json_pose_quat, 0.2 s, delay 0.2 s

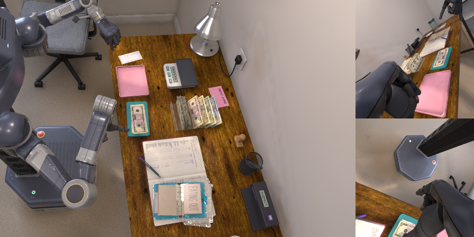R 402 -123 155, 57 6 -82, -82 11 -56, 69, tips 15 -12 123, 15 101 125, 7 43 75, -9 40 66, -21 39 60. L 391 333 147, 26 -34 -90, -57 70 -43, 0, tips 21 -44 80, 17 -48 125, 6 -43 75, -10 -41 66, -22 -39 60. Base. Camera 447 -671 1317, 17 46 -87, 99 -9 14
{"right": {"position": [0.402, -0.123, 0.155], "rotation": [0.244, -0.643, 0.704, -0.177], "gripper": 0.069, "thumb": [0.015, -0.012, 0.123], "index": [0.015, 0.101, 0.125], "middle": [0.007, 0.043, 0.075], "ring": [-0.009, 0.040, 0.066], "little": [-0.021, 0.039, 0.060]}, "left": {"position": [0.391, 0.333, 0.147], "rotation": [0.068, -0.323, 0.921, -0.207], "gripper": 0.000, "thumb": [0.021, -0.044, 0.080], "index": [0.017, -0.048, 0.125], "middle": [0.006, -0.043, 0.075], "ring": [-0.010, -0.041, 0.066], "little": [-0.022, -0.039, 0.060]}, "base": [0.000, 0.000, 0.000]}

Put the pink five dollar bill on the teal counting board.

{"done": true}
